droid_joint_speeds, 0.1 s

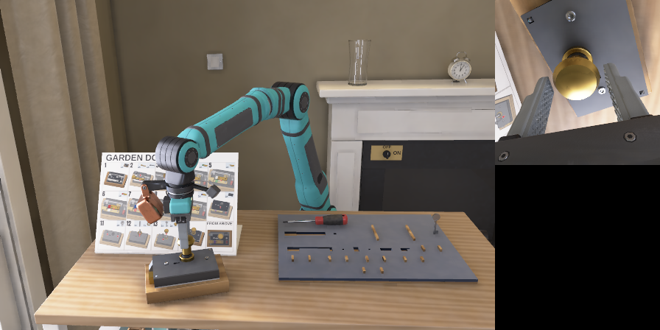R joints 29 20 78 0 82 54, 761 -386 124, -1 1 -100, 99 13 -1, 53. Camera 1788 -126 681, -94 -9 -33, -8 100 -3

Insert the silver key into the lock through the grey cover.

[-0.07, -0.13, -0.08, 0.01, 0.22, 0.08, 0.56]
